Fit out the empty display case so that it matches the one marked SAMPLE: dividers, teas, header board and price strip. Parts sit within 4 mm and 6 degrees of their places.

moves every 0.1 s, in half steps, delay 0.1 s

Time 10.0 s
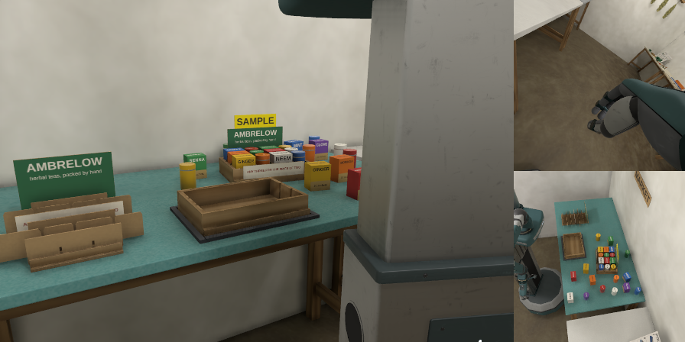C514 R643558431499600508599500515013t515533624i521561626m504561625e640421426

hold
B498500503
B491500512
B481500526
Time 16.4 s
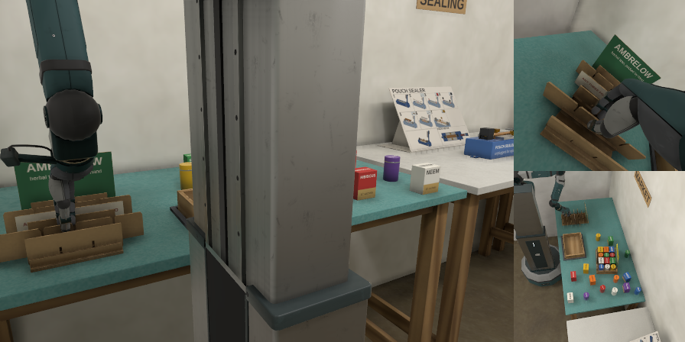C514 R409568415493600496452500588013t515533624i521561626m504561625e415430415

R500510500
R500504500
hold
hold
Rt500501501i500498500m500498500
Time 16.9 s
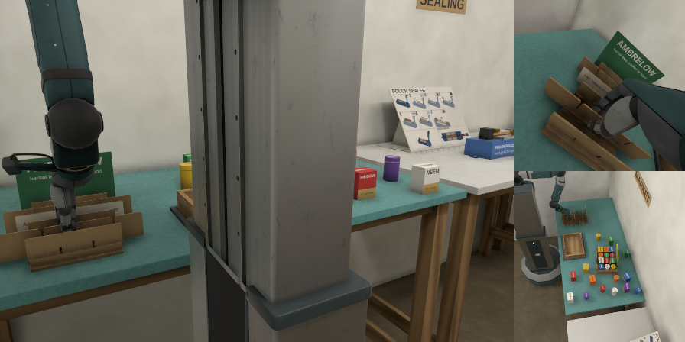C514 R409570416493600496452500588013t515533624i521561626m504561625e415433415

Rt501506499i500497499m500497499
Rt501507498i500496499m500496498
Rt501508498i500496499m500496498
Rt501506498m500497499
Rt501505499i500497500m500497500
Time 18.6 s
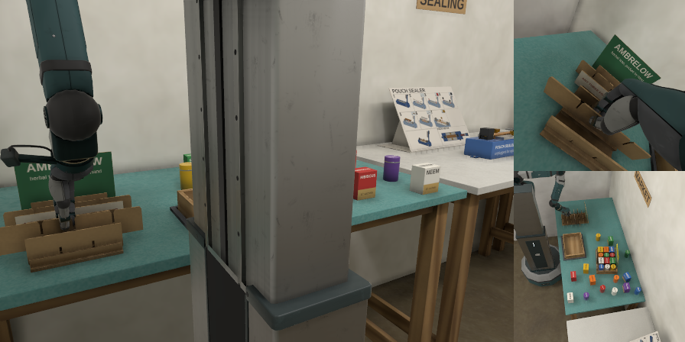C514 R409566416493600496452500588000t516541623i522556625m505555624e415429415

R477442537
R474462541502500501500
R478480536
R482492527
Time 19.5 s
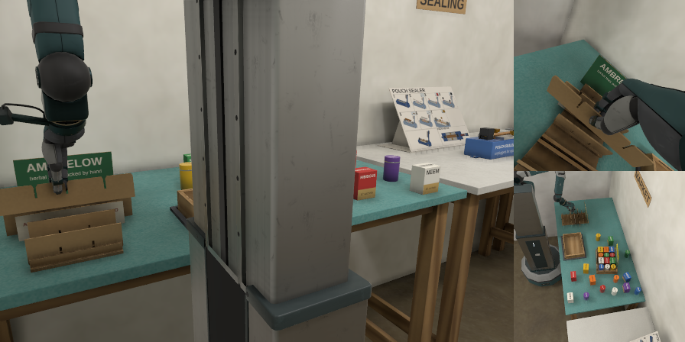C514 R402553426493600497452499588000t516541623i522556625m505554623e417413414

B494500501
B486500502
B475500504
B465500507
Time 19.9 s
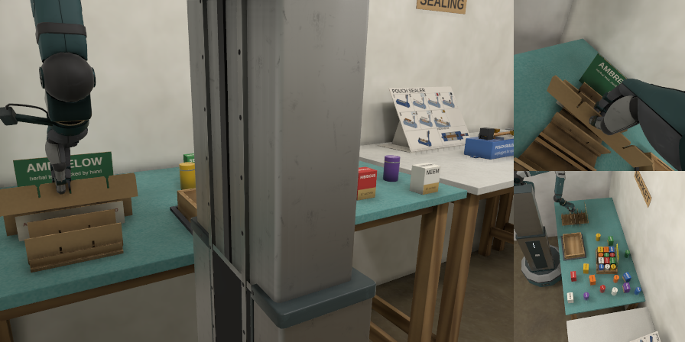C514 R404553427493600497452499588000t516541623i522556625m505554623e419413415

B456499510
B448499511
B442499510
B436499509
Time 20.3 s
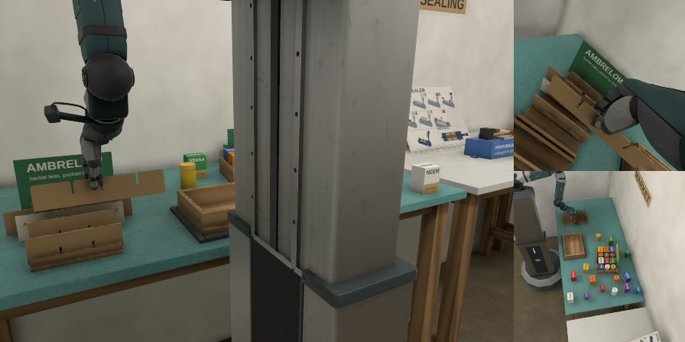C514 R419553434493600497451499587000t516541623i522556625m505554623e433413422

B433499510
B430499509
B429499509
B430499509
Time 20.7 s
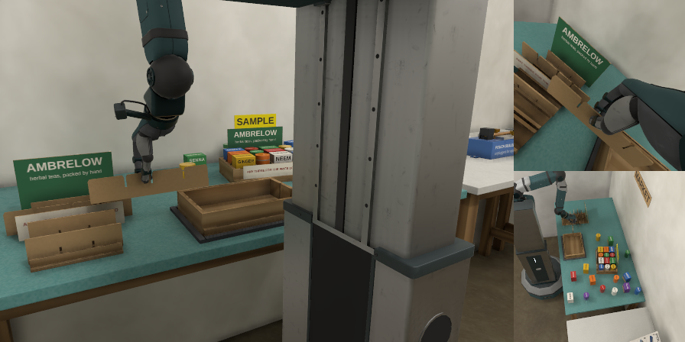C514 R441553446493600497448499586000t516541623i522556625m505554623e456413434

B432499509
B436499508
B440499507
B447499505
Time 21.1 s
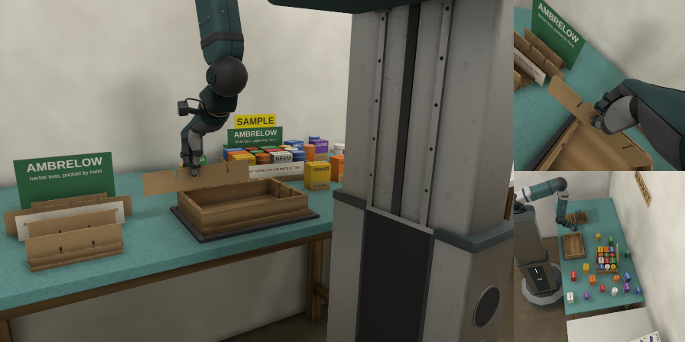C514 R464553458493600497446499584000t516541623i522556625m505554623e479413447

B455499504
B464499503
B473499502
B483499500
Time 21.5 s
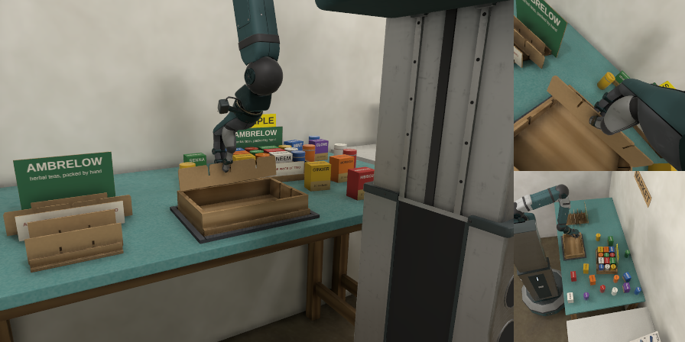C514 R480553467493600496445499583000t516541623i522556625m505554623e495413456

B493499499
hold
hold
hold
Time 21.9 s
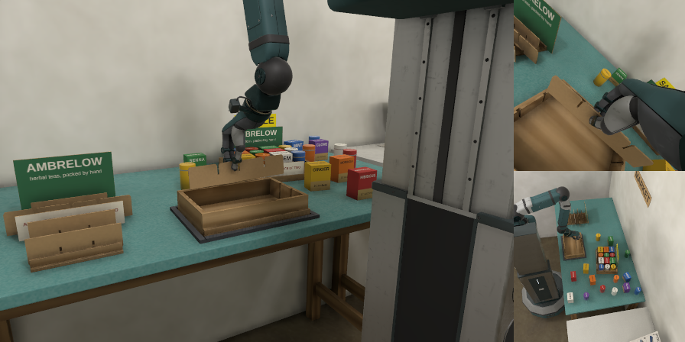C514 R483553470493600496445499583000t516541623i522556625m505554623e499413458

hold
R499510499504500504500 B500500500
R495518493509498508500
R495520493512498508500
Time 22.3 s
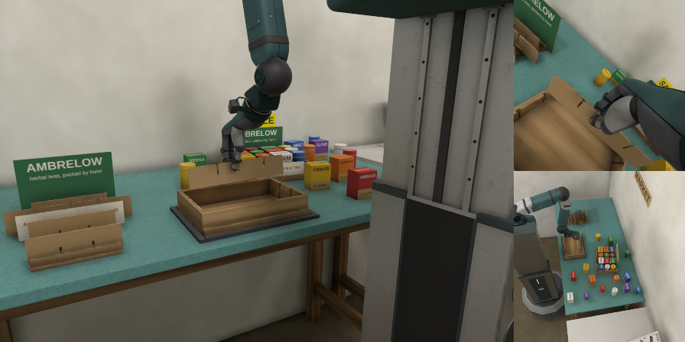C514 R483554469492600498445498583000t516541623i522556625m505554623e498415458

R498518496507498507500
R500514497504500504500
R500512500
R500510500
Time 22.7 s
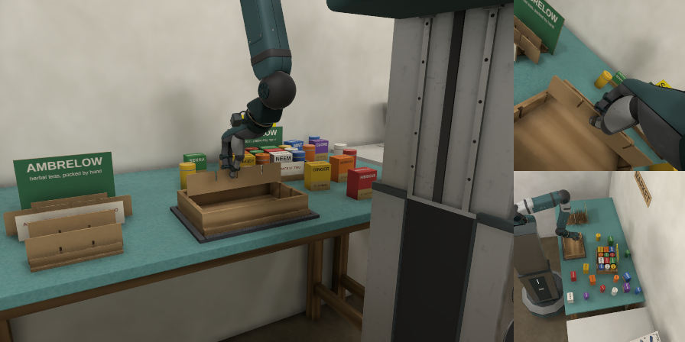C514 R482557469487599503444490582000t516541623i522556625m505554623e497422459

R501506501
R504504501501500499500
R506502503
R506502503
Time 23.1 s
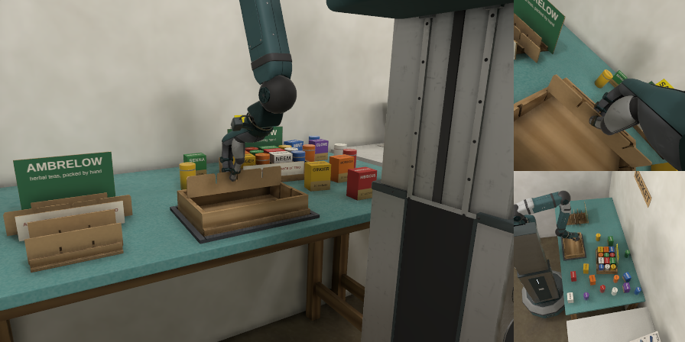C514 R483559469487599504444490582000t516541623i522556625m505554623e497423459

R501502501
R499506499
R497508497
hold
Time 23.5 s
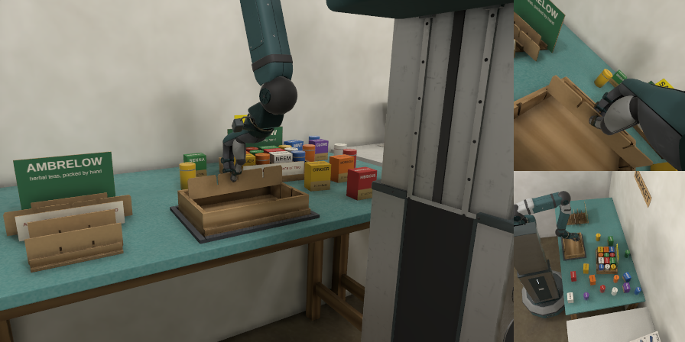C514 R483560469488599504444490582000t517541623i522556625m505554623e497424459

R499502499500500500500
R500500500
hold
R500504500
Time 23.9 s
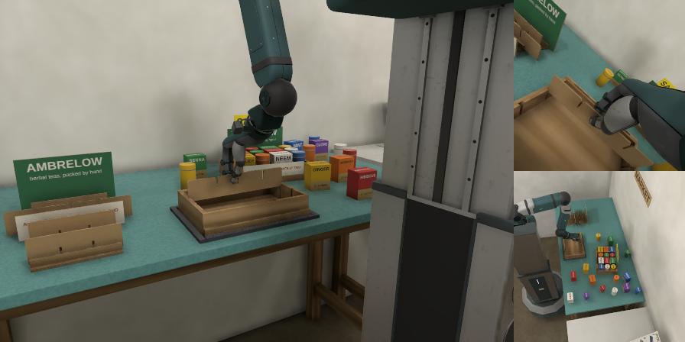C514 R483560469488599504444490582000t516541623i522556625m505554623e497425459

R500520500
R501538501
R503542500
R503534500
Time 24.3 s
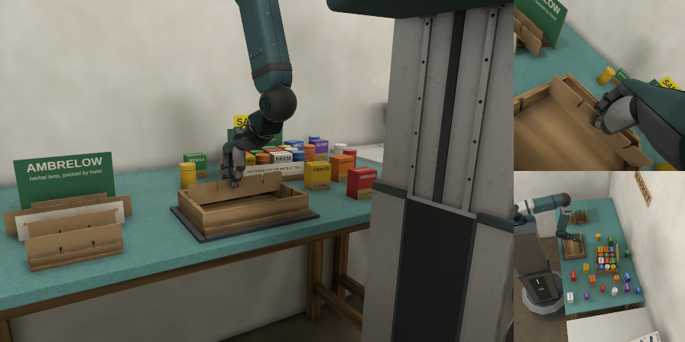C514 R483565469488599504444490582000t516541623i522556625m505554623e497429459

R500518500
hold
R500500500
hold
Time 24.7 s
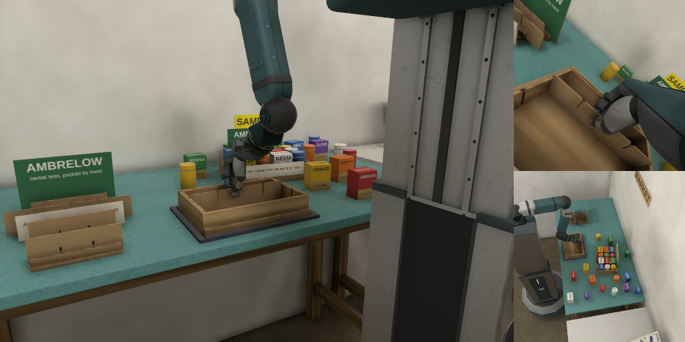C514 R483569469488599504444490582000t517541623i522556625m505554623e497434460

Rt500504499m500498499
Rt500501500i500499500m500499500
Rt500499500i500501500m500501500
Rt500497500i500503500m500503500
hold
R500490500
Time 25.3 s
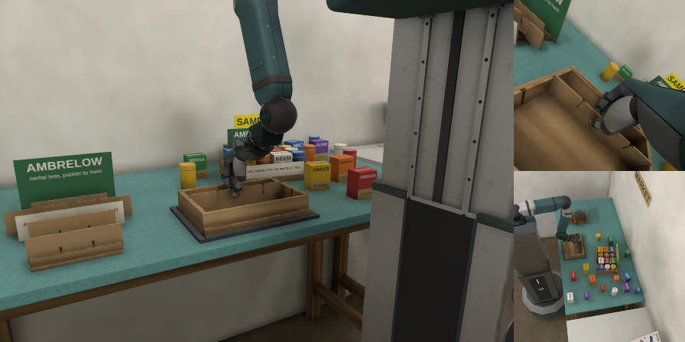C514 R483569469488599504444490582003t516539623i522558625m505556624e497434460

R500476500t499497501i500502500m500502501
R500460500t499496501m500502501
R494454497500498500500t499496501m499503501
R461464492496496502500
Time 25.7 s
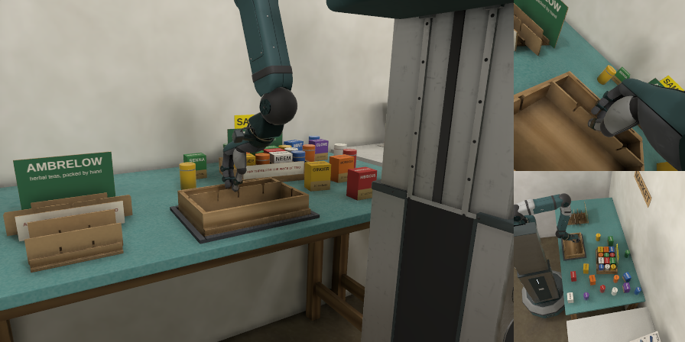C514 R483563469488599504444490582009t516535624i522560625m505559624e497429460

R424480482489492503500i499500500
R404492478486492504500t500499500
R403496476486494504500
R414496479487496502500
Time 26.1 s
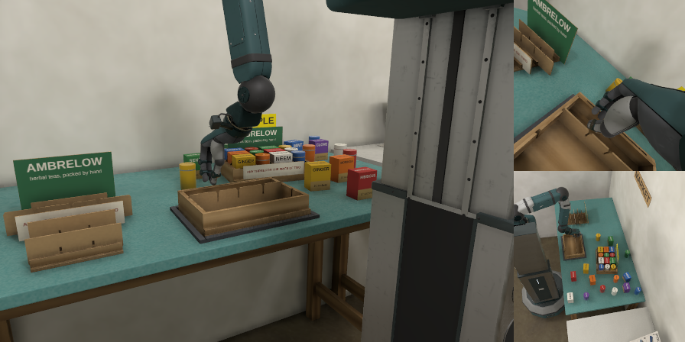C514 R468560465486599496440495580012t515534624i521560625m504561625e491422453

R430496482490496502500
R447496487493498502500
R463498490494498500500
R481498494
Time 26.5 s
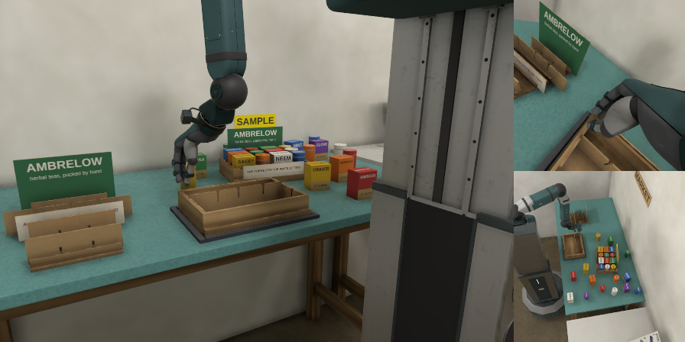C514 R454559462485598489438499579012t515533624i521560625m504561625e485420446

R493500496
hold
R500500500
hold
B506500498
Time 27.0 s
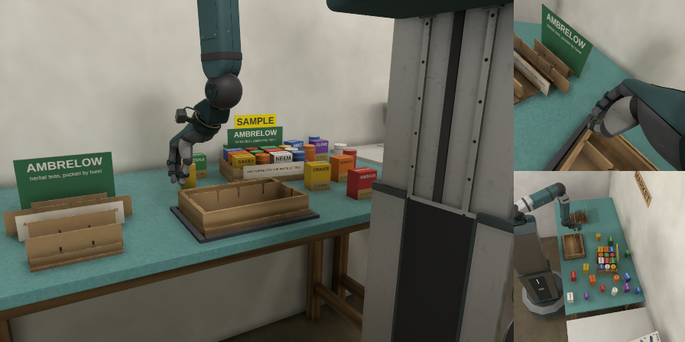C514 R453559461485598488438500578012t515533624i521560625m504561625e484420445

B516500495
B529500491
B539500488
B549499485
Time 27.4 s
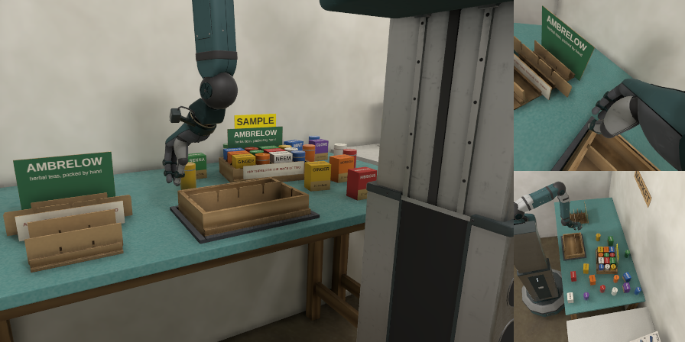C514 R449559460484598488439500579012t515533624i521560625m504561625e480420443

B557499483
B563499482
B566499481
R500500500 B568499478
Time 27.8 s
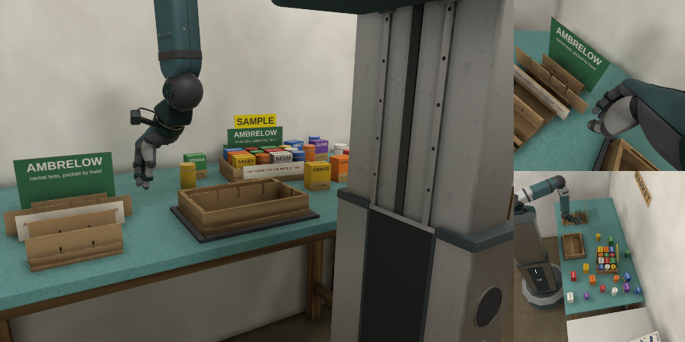C514 R432559453484598489443500582012t515533624i521560625m504561625e462420435

B568499479
B565499480
B559499481
B552499483
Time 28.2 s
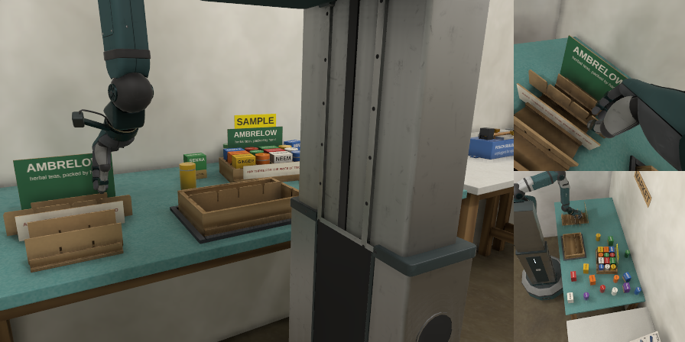C514 R411559447484598490448500585012t515533624i521560625m504561625e440420427

B544499486
B534500490
B522500494
B510500497
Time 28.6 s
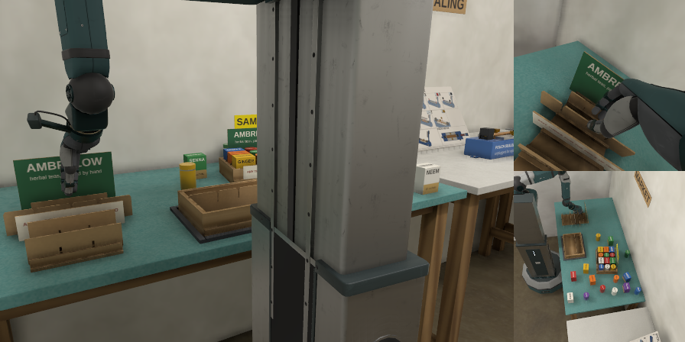C514 R396559443483598491452500588012t515533624i521560625m504561625e425420422

hold
hold
hold
hold
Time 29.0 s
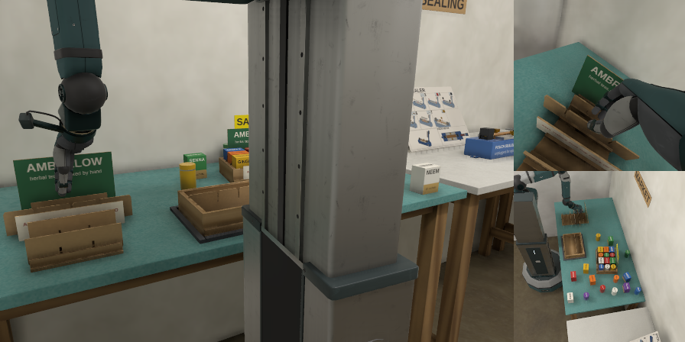C514 R395559443483598491452500588012t515533624i521560625m504561625e423420422

hold
R500500500
hold
hold
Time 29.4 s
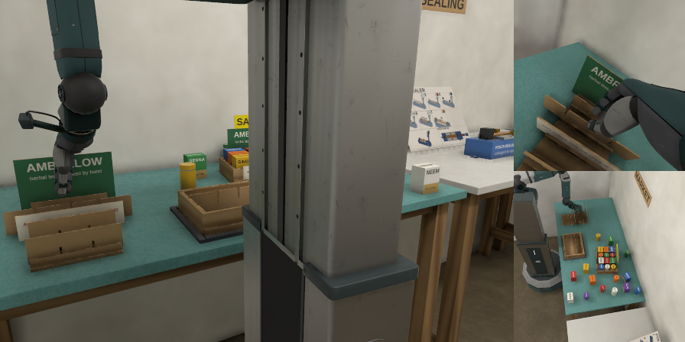C514 R395559443483598491452500588012t515533624i521560625m504561625e423420422

R499524502
R501548503
R501554503
R500542500
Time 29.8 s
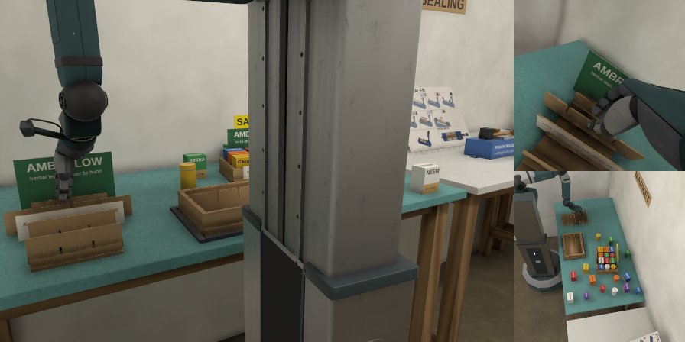C514 R394564443483598491452500588012t515533624i521560625m504561625e423425422

R500524500
hold
hold
hold
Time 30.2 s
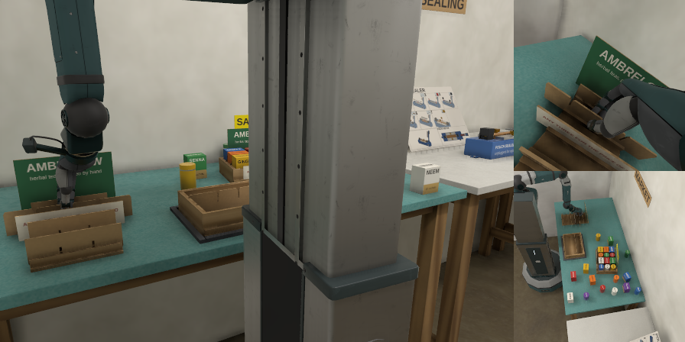C514 R394569443483598491452500588012t515533624i521560625m504561625e422430422

Rt500506499i501498500m500497500
hold
Rt500506499m500497499
Rt501506499i500497500m500496499
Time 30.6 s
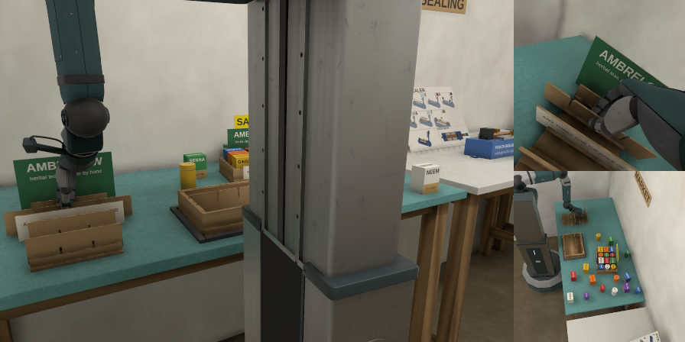C514 R394569443483598491452500588006t515538623i522559625m504558625e422430422

Rt501506499
Rt501506498i500497499m500497499
Rt501508497i499496498m501496498
Rt501507497
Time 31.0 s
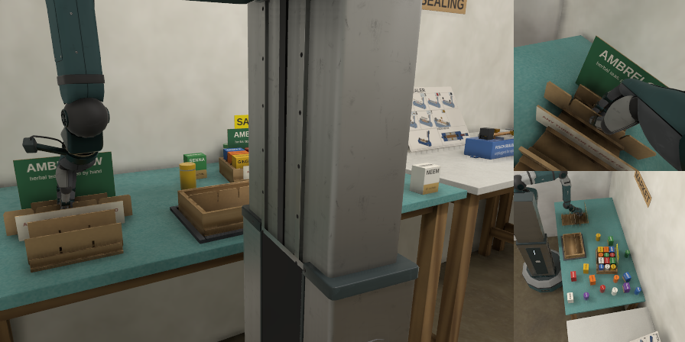C514 R394569443483598491452500588000t516542623i522557625m504556624e422430422

hold
hold
Ri500497499
R503484499i501498500
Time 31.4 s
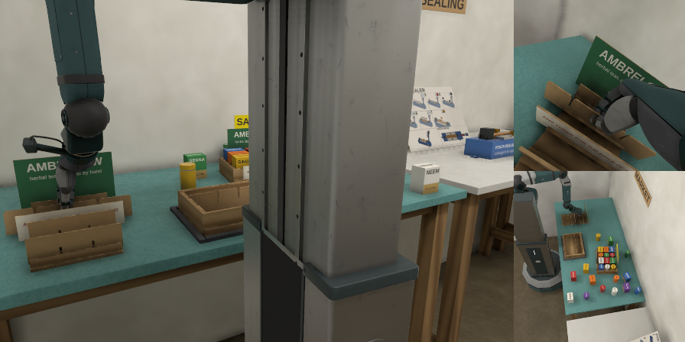C514 R394569443483598491452500588000t516542622i521556625m505556624e422430422

R503458499501498498500
R506432502502490489500
R513414501503476476500
R521416501501466468500
